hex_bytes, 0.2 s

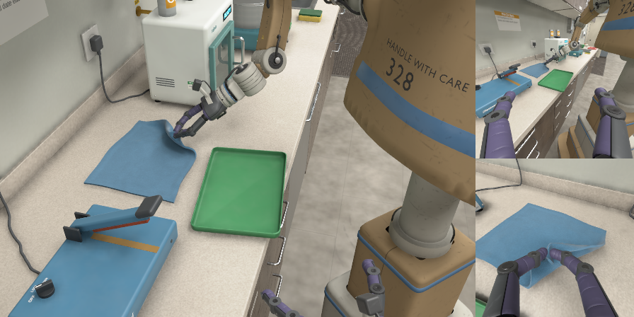R -163 701 1035, -81 57 -12, -15 0 99, 1, tips 0 -19 145, 0 -1 144. L 110 524 402, -27 20 94, 96 -7 29, 126, tips 0 75 146, 0 -74 147. Camera 765, 0 61 79, 100 0 0

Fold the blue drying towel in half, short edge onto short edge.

8F46E5923800800800FFF800800800800800800800800800800800800000800800800800800800
